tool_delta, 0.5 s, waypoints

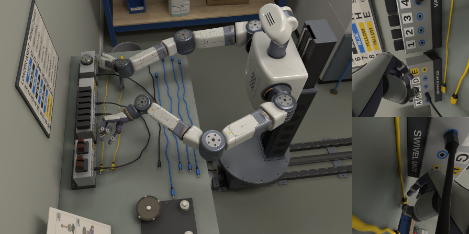R -375 1304 1263, -5 54 84, -100 -9 -1, 10, tips 15 29 124, 16 65 125, 6 44 74, -10 40 66, -21 39 59. L -307 1211 725, -36 54 -76, 92 9 -38, 9, tips 15 -29 125, 15 -64 125, 6 -44 74, -10 -40 66, -22 -39 60. Base. Camera 1322, -1 82 57, 100 2 0

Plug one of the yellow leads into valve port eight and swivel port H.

R509499506500500500496t501505500i500496500m500500500r500500499l500500499 L500500500500500500499t500499499i499499500m500500500r500500500l500500500
